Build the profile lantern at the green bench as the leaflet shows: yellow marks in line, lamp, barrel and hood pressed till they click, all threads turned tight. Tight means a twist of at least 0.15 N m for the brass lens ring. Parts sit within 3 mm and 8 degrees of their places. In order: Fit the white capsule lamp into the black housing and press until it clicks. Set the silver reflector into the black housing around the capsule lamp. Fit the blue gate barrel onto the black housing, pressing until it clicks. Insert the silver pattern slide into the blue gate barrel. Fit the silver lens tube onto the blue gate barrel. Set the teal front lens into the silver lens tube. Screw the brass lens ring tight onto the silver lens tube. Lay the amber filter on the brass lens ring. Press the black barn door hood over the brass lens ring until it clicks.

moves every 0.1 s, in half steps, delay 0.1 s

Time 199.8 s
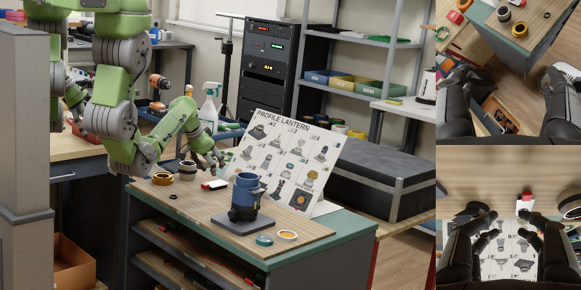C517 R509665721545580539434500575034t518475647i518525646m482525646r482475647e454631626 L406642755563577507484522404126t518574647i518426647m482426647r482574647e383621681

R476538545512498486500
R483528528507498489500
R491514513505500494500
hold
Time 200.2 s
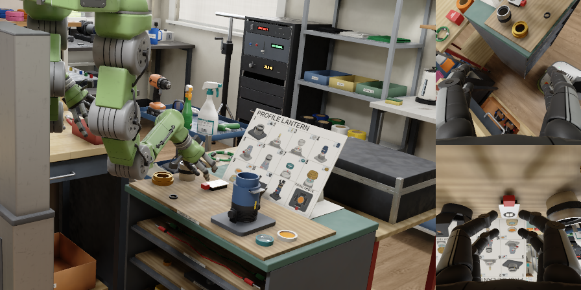C517 R505671728550575544434501575034t518475647i518525646m482525646r482475647e453632627 L406642755563577507484522404126t518574647i518426647m482426647r482574647e383621681

hold
hold
hold
hold
R501498498
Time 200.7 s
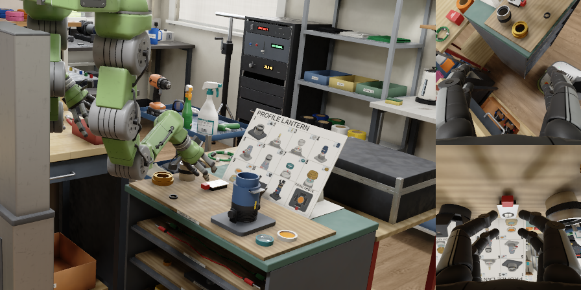C517 R505671729550574544434500575034t518475647i518525646m482525646r482475647e453633627 L406642755563577507484522404126t518574647i518426647m482426647r482574647e383621681

hold
R501498498
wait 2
R504512501
R510526505
R512538507
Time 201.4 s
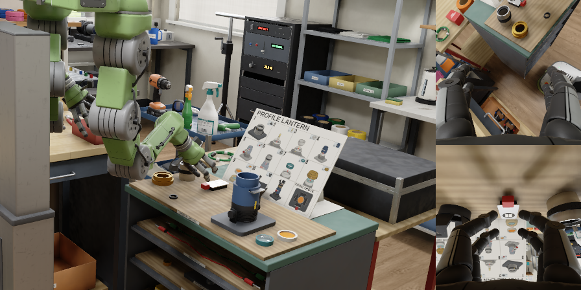C517 R506674729550574544434500575034t518475647i518525646m482525646r482475647e453633628 L406642755563577507484522404126t518574647i518426647m482426647r482574647e383621681

R511538507
R508532506
R507522504
R504510501
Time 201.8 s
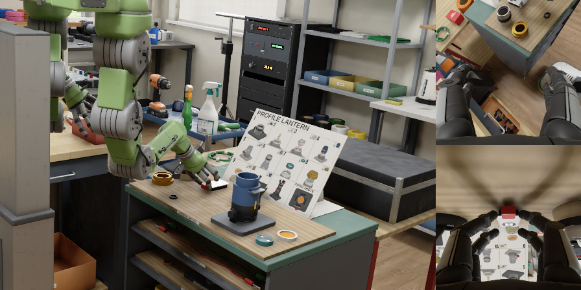C517 R509680731550574544434500575034t518475647i518525646m482525646r482475647e454633630 L406642755563577507484522404126t518574647i518426647m482426647r482574647e383621681

hold
R499500496
Rt500503500i500498500m500498500r500503500
Rt500509500i500492500m500492500r500508500
Rt500504500i500497500m500497500r500503500
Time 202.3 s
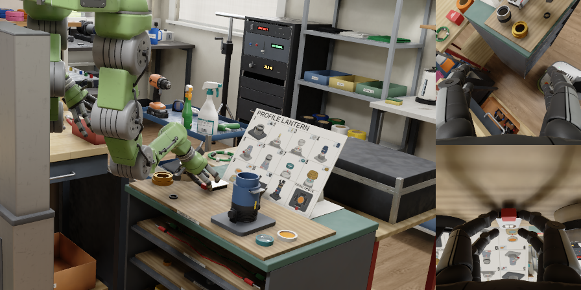C517 R509681731550574544434500575032t518476647i518524646m482524646r482476647e454633630 L406642755563577507484522404126t518574647i518426647m482426647r482574647e383621681

Rt500512496i500483494m500483494r500518494
Rt500502500i500498500m500499500r500502500
Rt500499500i500501501m500497501r500504501
Rm500501503
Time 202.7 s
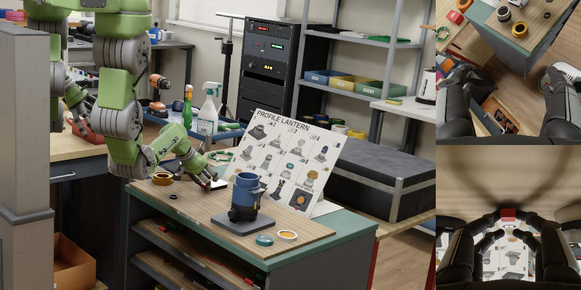C517 R509681731550574544434500575020t519482646i518518645m482513644r482487644e454633630 L406642755563577507484522404126t518574647i518426647m482426647r482574647e383621681

Rt500504499i500495499m500498500r500502500
Rt500521491i500471487m500474487r500527486
Rt500535480i500454469m500457469r500543468
Rt500537476i500450463m500458466r500542465
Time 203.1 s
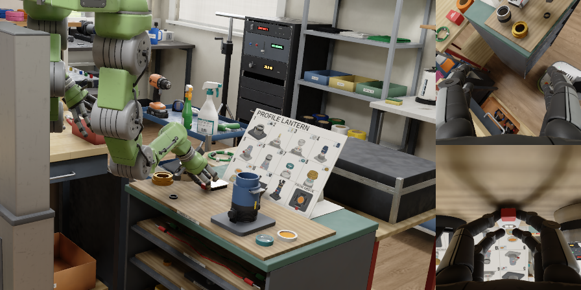C517 R509681731550574544434500575018t519484646i518518646m482506642r482495642e454633630 L406642755563577507484522404126t518574647i518426647m482426647r482574647e383621681

Rt500534480i500453468m500466475r500534475
Rt500531482i500456471m500469479r500531478
Rt500530483i500457473m500470480r500530480
Rt500529484i500458474m500471481r500529480
R499496498t500528485i500459475m500472482r500528481
R502482499500498500500i500460476m500473483r500527482
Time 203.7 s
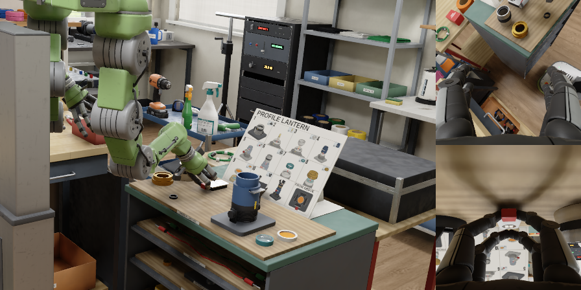C517 R509681731550574544434500575017t519485645i518518646m482505642r482496642e454633630 L406642755563577507484522404126t518574647i518426647m482426647r482574647e383621681

R505462503498496501500t500527486i500460477
R517440507495488504500i500461477m500474483r500526483
R529422512491480505500
R541408510487474506500i500461478m500474484
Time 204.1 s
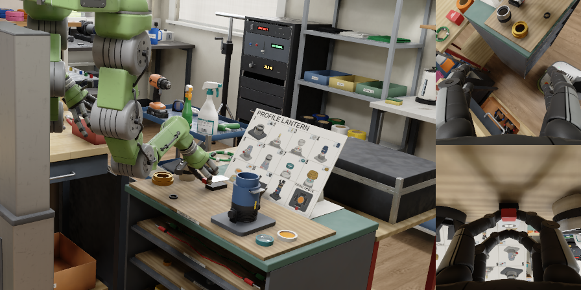C517 R510675732548575545431501572017t519485645i518518646m482506642r482496642e455632631 L406642755563577507484522404126t518574647i518426647m482426647r482574647e383621681

R548400506487470506500t500526487r500525484
R553398496487468506500
R556402485489468504500
R559406474489468505500
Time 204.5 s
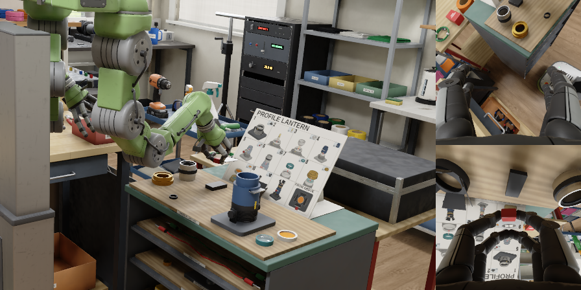C517 R521653734534582547416504554017t519484645i518518646m482506642r482496642e465623640 L406642755563577507484522404126t518574647i518426647m482426647r482574647e383621681

R560410465491468505500i500463479m500475485
R563416453493468504500t500526487m500476485r500524485
R562424443493468504500
R563432433493466504500
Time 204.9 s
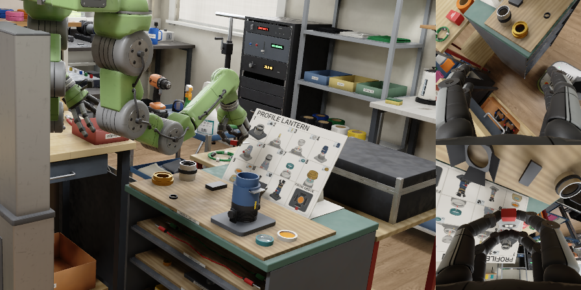C517 R533636726520585548406503534018t519485645i518518646m482506642r482496642e477614643 L406642755563577507484522404126t518574647i518426647m482426647r482574647e383621681

R563440424495466504500
R562450416497466505500
R558460411497466505500t500525488i500464480m500476486
R557470405499466504500
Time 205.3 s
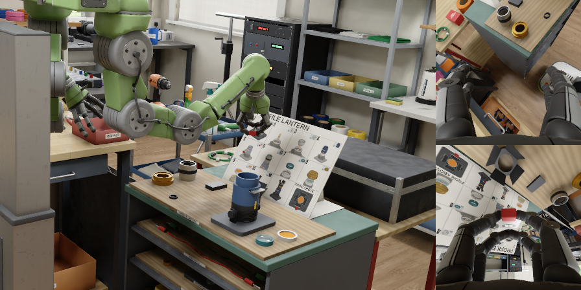C517 R544625713508587549401501514018t519485645i518518646m482506642r482496642e486607640 L406642755563577507484522404126t518574647i518426647m482426647r482574647e383621681

R552478403501466504500r500523486
R549488399501466504500i500464481m500477486
R544496397503466503500t499524488i500465481
R539508394505466503500m500478487r500522487
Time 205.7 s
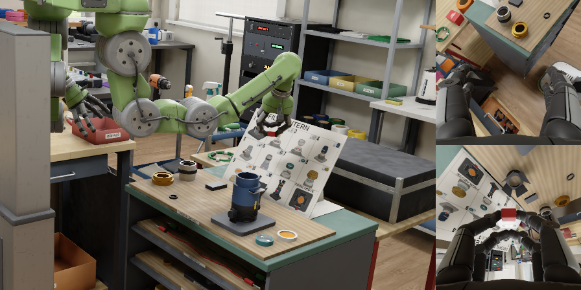C517 R555621694493587549401498490018t519484646i518518646m482506642r482496642e497599633 L406642755563577507484522404126t518574647i518426647m482426647r482574647e383621681

R535516395505466503500
R529528395506468505500t500523489i500466482
R523536397507468504500
R515548399509468503500
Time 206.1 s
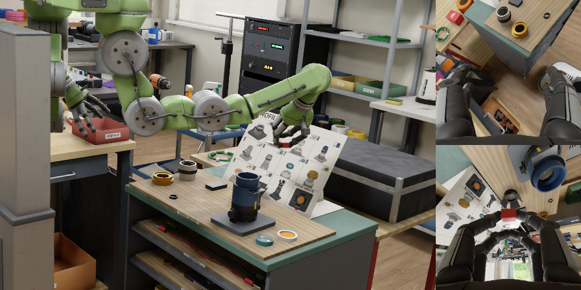C517 R563625670477584550407495464018t518484646i518518646m482506642r482496642e506591621 L406642755563577507484522404126t518574647i518426647m482426647r482574647e383621681

R508554403509466503500
R499564408511468503500m500479488r500521487
R495568416511468503500e529502464
R488570428511472503500e526514469 Le500494500
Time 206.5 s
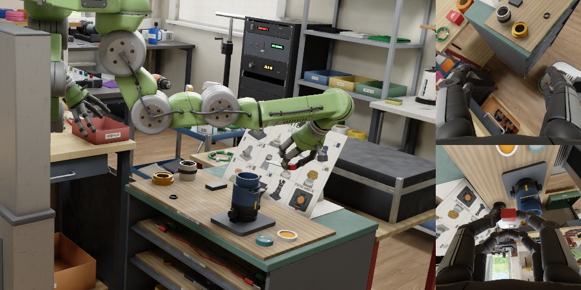C517 R565637651463579549417496444018t518484646i518518646m482506642r482496642e512588613 L407642755563577507484522404126t518574647i518426647m482426647r482574647e383621681

R486564441511476501500e522520477 Le499492498
R487548458508482500500e516514483
R487534472506488500500
R492514488
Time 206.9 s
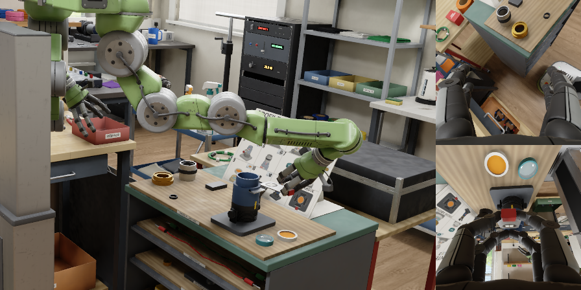C517 R563649640454574549427500432018t518484646i518518646m482506642r482496642e515591609 L407642754563577507484522404126t518574647i518426647m482426647r482574647e384620680

R495502497500498500500
hold
hold
hold
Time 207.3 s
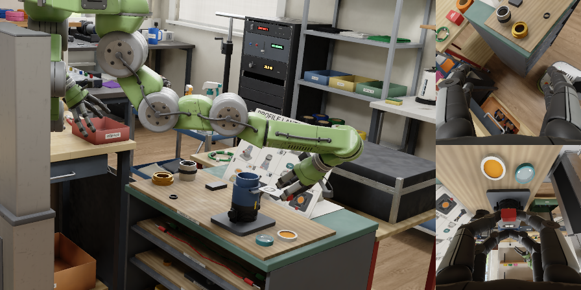C517 R562650639453574548428500430018t518484646i518518646m482506642r482496642e516591609 L407642755563577507484522404126t518574647i518426647m482426647r482574647e384620680

hold
R496498501
R494498502
hold
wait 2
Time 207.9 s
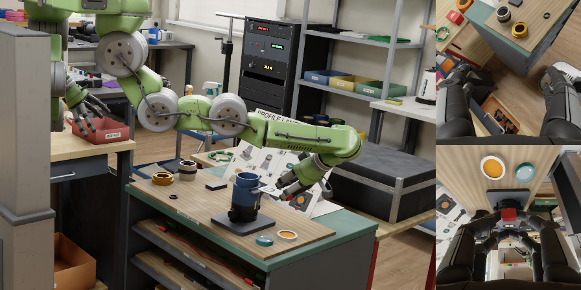C517 R562650639453574548428500430018t518484646i518518646m482506642r482496642e515591609 L407642755563577507484522404126t518574647i518426647m482426647r482574647e384620680

R492502509499500498500
R486508515497498497500
R485512513497498497500
R488512510499500496500
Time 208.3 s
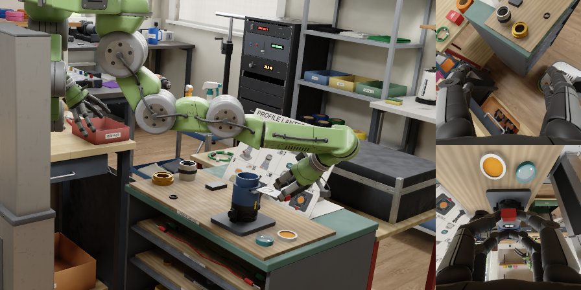C517 R561651641453575547429500430018t518484646i518518646m482506642r482496642e514592610 L407642754563577507484522404126t518574647i518426647m482426647r482574647e384620680

R492512507499500498500
R490510507
R488504508
R485500511
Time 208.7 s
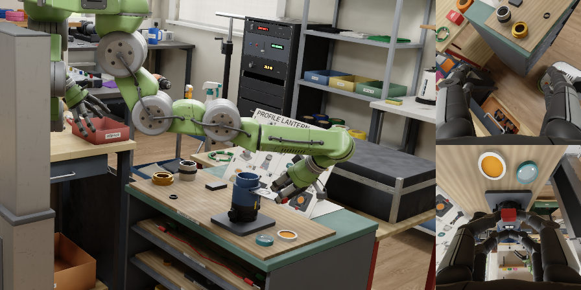C517 R559654643454576547429500430018t518484646i518518646m482506642r482496642e511596611 L407642755563577507484522404126t518574647i518426647m482426647r482574647e384620680

R485498513
R485498513
R490498509
hold
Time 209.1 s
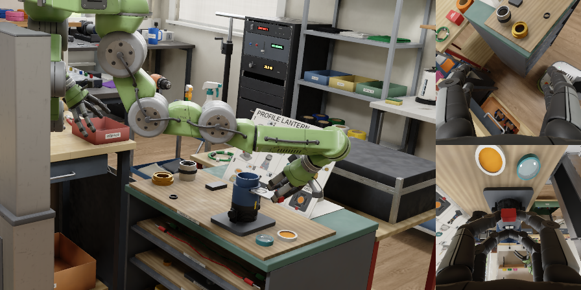C517 R557654645454576546429500430018t518484646i518518646m482506642r482496642e509597612 L406642755563577507484522404126t518574647i518426647m482426647r482574647e384620680

hold
hold
R488498508
R480498517502500501500
R474498523503500503500
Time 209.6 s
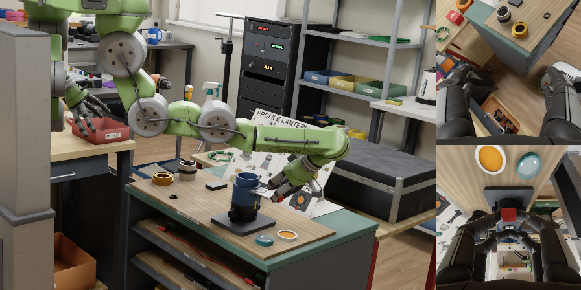C517 R556654645454576547429500430018t518484646i518518646m482506642r482496642e508597613 L407642755563577507484522404126t518574647i518426647m482426647r482574647e384620680

R472498525503500503500
R473496527505500503500i499466483
R473498527505500503500
R475498522503500503500
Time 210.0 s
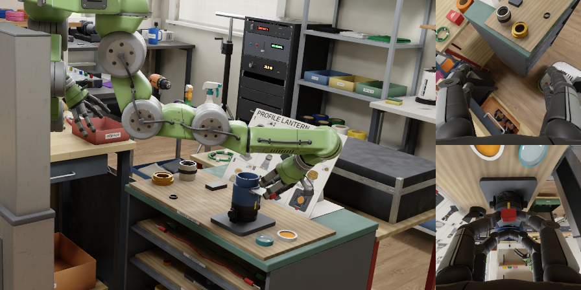C517 R551654651453574548429500430018t518484646i518518646m482506642r482496642e504600614 L406642755563577507484522404126t518574647i518426647m482426647r482574647e384620680

R479498519
R484498515502500501500i499466483r500521488
R487498512t500518492i499474488m500484491r500516491
R492498507t500506498i500491497m500494498r500506498
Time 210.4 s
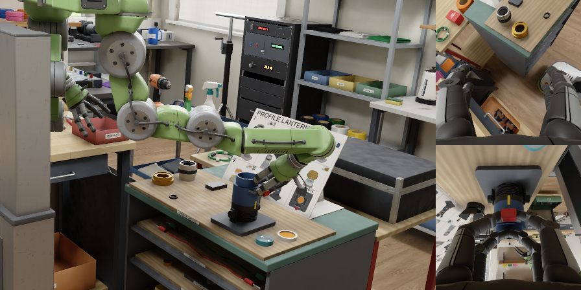C517 R547654655452572549429500430018t518484646i518518646m482506642r482496642e501602615 L407642755563577507484522404126t518574647i518426647m482426647r482574647e384620680

R491498505500500500500t500499500i500501500m500501500r500499500
Rt500499500i500501500
Rt500498500i500501500m500502501r500499500
Rt500498500i500502500m500503501r500498500
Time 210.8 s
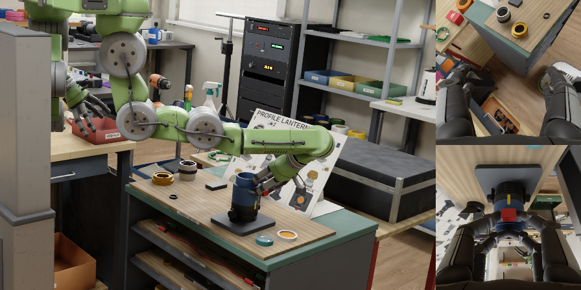C517 R547654655452572550429501430022t518482646i518520646m482507642r482494642e500602615 L407642754563577507484522404126t518574647i518426647m482426647r482574647e384620680

Rt500494500i500505500m500509502r500491502
Rt500492500i500507500m500518504r500482503
Rt500495500i500505500m500523505r500478504
Ri500501500m500524505r500478504
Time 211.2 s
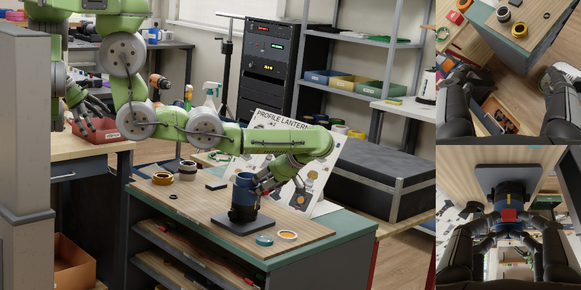C517 R547654655452572550429501430034t518475646i518525647m482513643r482485644e500602615 L407642754563577507484522404126t518574647i518426647m482426647r482574647e384620680

Rm500521504r500491502
Ri500499500m500504501r500500501
Rt500503500i500495499m500492499r500507499
Rt500509497i500486496m500479495r500516496
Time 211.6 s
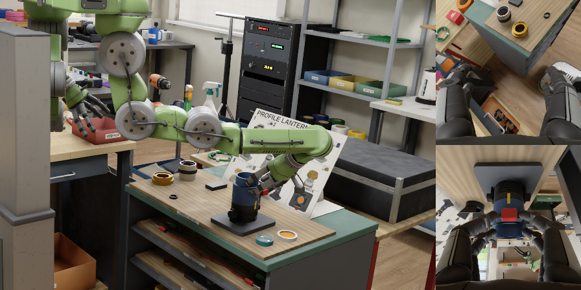C517 R546654656452572550429501430035t518475646i518526647m482533647r482471647e500602616 L406642755563577507484522404126t518574647i518426647m482426647r482574647e383620680

Rt500516495i500477492m500472491r500523492
R499496498t500497501i500504501m500501501r500498501
R502482493t500493503i500510503r500492503
R507466488t500492502i500512503m500511504r500488504
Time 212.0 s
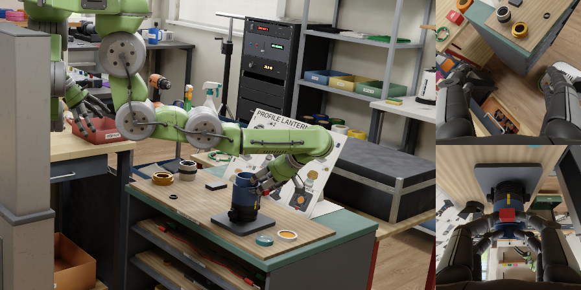C517 R547654655451572550429501430024t518479646i518519645m482518645r482483644e501601615 L407642754563577507484522404126t518574647i518426647m482426647r482574647e384620680

R512448486503498495500i500506501m500506501r500494501
R517436493505492488500
R514432519510484472500t500494500i500505500m500506500r500494500
R509432551516476457500t500489500i500511500m500511500r500489500
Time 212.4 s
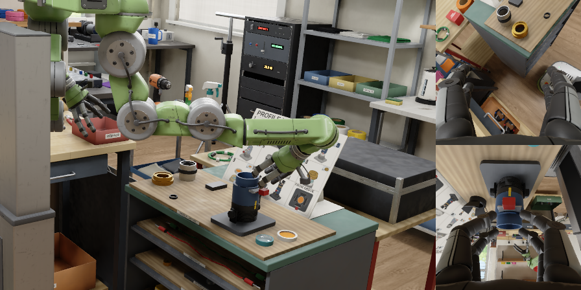C517 R550645653453573550430505428038t518473647i518527647m482527647r482474647e502595615 L406642755563577507484522404126t518574647i518426647m482426647r482574647e384620680

R498444582518470450500t500485500i500516500m500516500r500484500
R487456600517466447500t500486500i500515500m500515500r500485500
R475472608517464445500
R468486608516464443500
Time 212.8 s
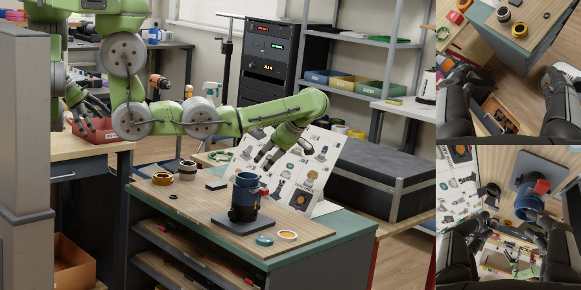C517 R550633671471581551457537418070t518457647i518543647m482542647r482458647e494600622 L406642755563577507484522404126t518574647i518426647m482426647r482574647e384620680

R461498606512466444500
R459508605510466443500
R456514601508464443500
R451520601506462444500
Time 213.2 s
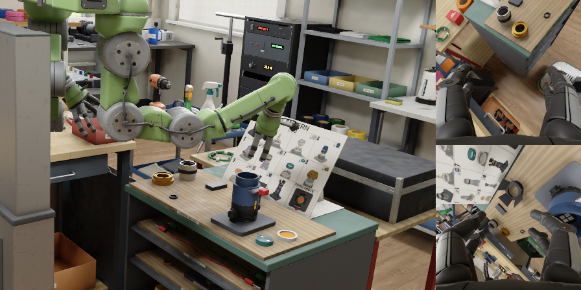C517 R543633693491584553497553415075t518454647i518545647m482545647r482455647e483609628 L406642755563577507484522404126t518574647i518426647m482426647r482574647e384620680

R448526597501462443500
R448532596499464442500
R447538592497464442500
R443544588495464443500
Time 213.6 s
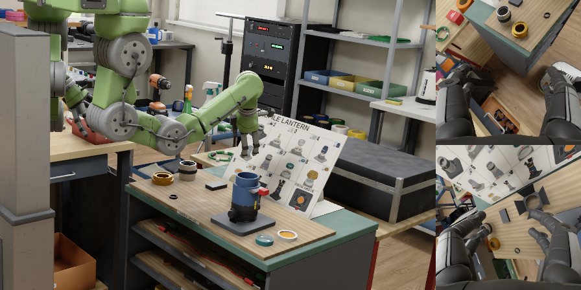C517 R533639713511584554540546421075t518454647i518546647m482545647r482455647e472616632 L406642755563577507484522404126t518574647i518426647m482426647r482574647e384620680

R439550581493466444500
R438554571491466444500
R440556556489470449500
R447550539489476457500
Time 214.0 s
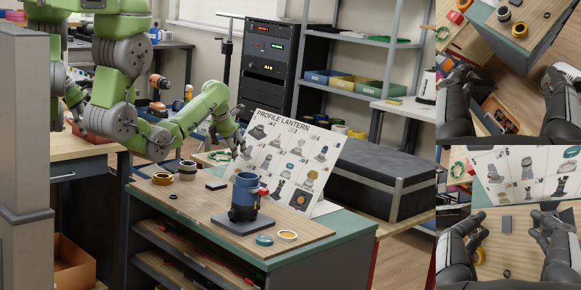C517 R521648729529578555572520433075t518454647i518546647m482545647r482455647e462622633 L406642755563577507484522404126t518574647i518426647m482426647r482574647e384620680

R461540522491482469500
R473530508494488479500
R487516500
hold
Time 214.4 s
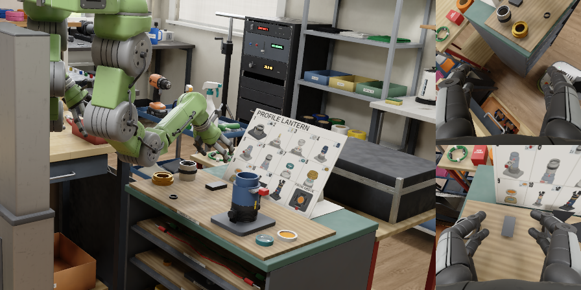C517 R514655734538575554581501441075t518454647i518546647m482545647r482455647e458625632 L406642755563577507484522404126t518574647i518426647m482426647r482574647e384620680

R501498498
hold
hold
hold
R501498498
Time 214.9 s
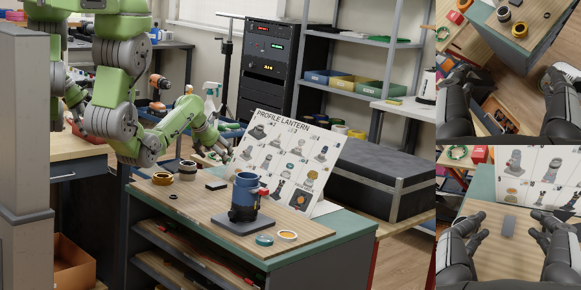C517 R513656734539575554581500441075t518454647i518546647m482545647r482455647e458625631 L406642755563577507484522404126t518574647i518426647m482426647r482574647e384620680

R503498495
hold
hold
hold
B500503500
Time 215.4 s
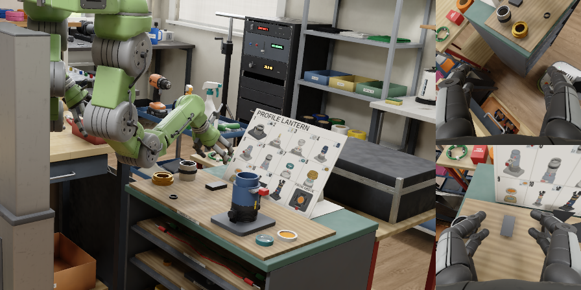C517 R514656734539575554581500441075t518454647i518546647m482545647r482455647e458625631 L406642755563577507484522404126t518574647i518426647m482426647r482574647e384620680

B498514500
B496528500
B494541500
B493549500
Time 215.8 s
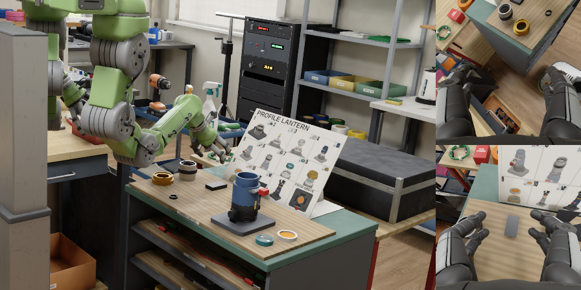C517 R508656739538575554581501441075t518454647i518546647m482545647r482455647e451625637 L401641760563578507484522404126t518574647i518426647m482426647r482574647e376620687

B492551500
B492548500
B494538501
B496525501
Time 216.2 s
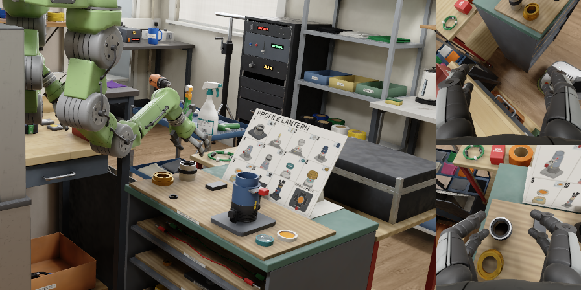C517 R490656754539575554581499441075t518454647i518546647m482545647r482455647e435625650 L382642775564577507484521404126t518574647i518426647m482426647r482574647e361620699

hold
hold
hold
R499500498
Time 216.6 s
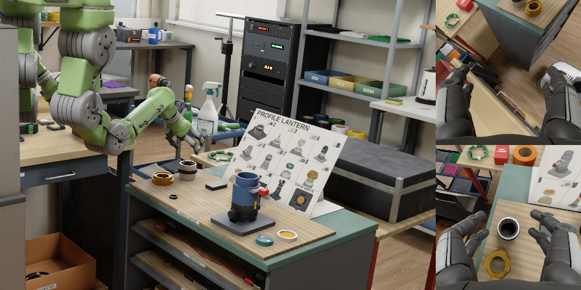C517 R490656754539575554581500441075t518454647i518546647m482545647r482455647e434625651 L382641775563577507484522404126t518574647i518426647m482426647r482574647e359620700

hold
hold
hold
hold
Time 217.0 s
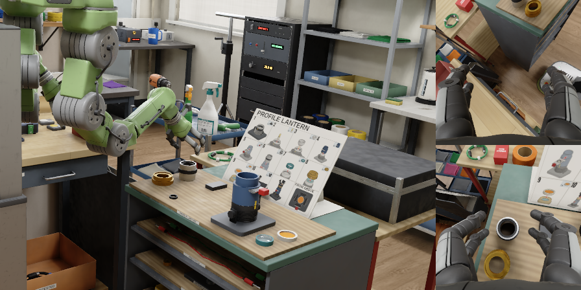C517 R489656755539575554581500441075t518454647i518546647m482545647r482455647e434625651 L381642775563577507484521404126t518574647i518426647m482426647r482574647e359620701

hold
hold
R501502496
R500514500
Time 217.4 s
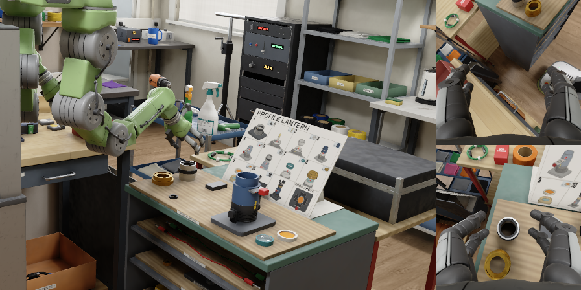C517 R489656754539575554581500441075t518454647i518546647m482545647r482455647e434625652 L382642775563577507484522404126t518574647i518426647m482426647r482574647e359620701

R499528504
R502544506
R504554507
R508552506
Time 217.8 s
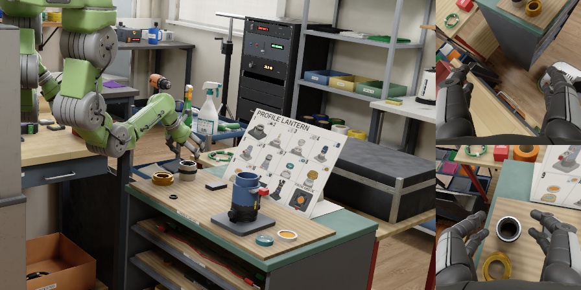C517 R490665756539575554581500441075t518454647i518546647m482545647r482455647e434627652 L382642775563577507484522404126t518574647i518426647m482426647r482574647e359620701

R509540508
R506530505
R503522503
R501512502
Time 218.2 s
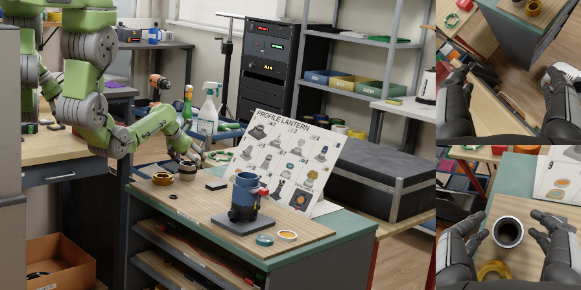C517 R491671757539575554581500441075t518454647i518546647m482545647r482455647e435627653 L382642775563577507484522404126t518574647i518426647m482426647r482574647e359620701

R500502500
hold
Rt500502500i500498500m500498500r500502500
Rt500508500i500492500m500492500r500508500
Rt500512500i500489500m500489500r500512500
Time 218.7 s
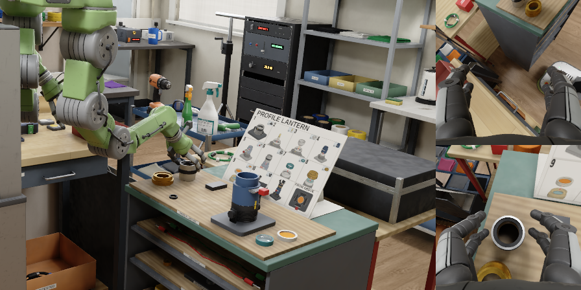C517 R491673758539575554581500441074t518455647i518545647m482545647r482455647e435628654 L382642775563577507484522404126t518574647i518426647m482426647r482574647e359620701

Rt500502499i500496499m500497499r500504499
Rt500510498i500485497m500485497r500515497
Rt500517496i500474494m500474494r500526494
Rt500525493i500466489m500465489r500535489
